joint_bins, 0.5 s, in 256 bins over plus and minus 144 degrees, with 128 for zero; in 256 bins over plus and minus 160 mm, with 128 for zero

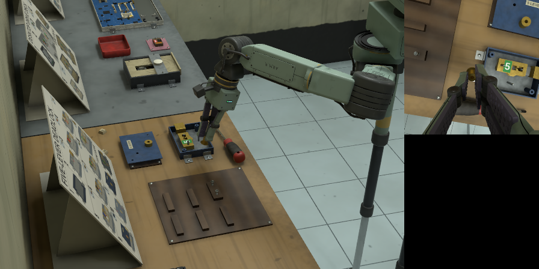R joints -69 109 80 120 84 80 -72, 699 42 87, 31 4 -95, 29 -96 6, 11. Torso joints 577. Base. Camera 982 1520 1063, -15 -82 -55, -98 18 -1

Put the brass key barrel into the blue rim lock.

143 129 133 117 119 133 117 15 128 128 128 128
